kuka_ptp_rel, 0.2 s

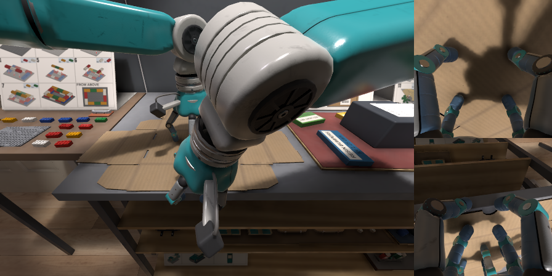R joints 72 23 -88 116 47 -74 68, 332 24 17, 27 25 -93, 65 66 37, 40, tips 0 -27 123, 27 0 123, 0 27 123, -27 0 123. L joints 74 19 -74 71 75 -82 -21, 485 35 15, 0 0 -100, -6 100 0, 80, tips 0 47 124, 46 0 123, 0 -47 123, -46 0 123. Torso joints 432. Base. Head 0 36. Camera 161 1 241, 82 0 -58, 0 -100 0

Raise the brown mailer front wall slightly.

R: PTP_REL {A1 0.28, A2 0.28, A3 0.32, A4 0.29, A5 0.44, A6 -0.16, A7 -0.11}
L: GRIP(80.8)
